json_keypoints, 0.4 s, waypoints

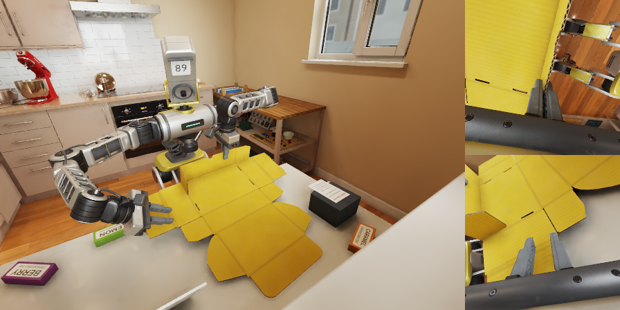R 473 -295 869, -1 79 -61, 87 -29 -39, 25. L 358 2 926, -19 1 -98, -98 5 19, 3. Base. Camera 978 -420 1309, -71 53 -45, 61 79 -3
{"right": {"points": [474.3, -389.8, 942.6, 453.6, -288.4, 877.9, 492.9, -301.5, 860.4]}, "left": {"points": [380.0, 0.2, 1043.4, 346.7, 2.3, 927.6, 368.8, 1.2, 923.4]}, "base": [0.0, 0.0, 0.000]}

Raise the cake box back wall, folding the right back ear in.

{"right": {"points": [519.7, -377.5, 933.2, 493.6, -269.8, 877.8, 522.9, -302.9, 834.4]}, "left": {"points": [380.1, 0.9, 1048.3, 346.5, 3.0, 932.6, 366.1, 2.1, 928.7]}}
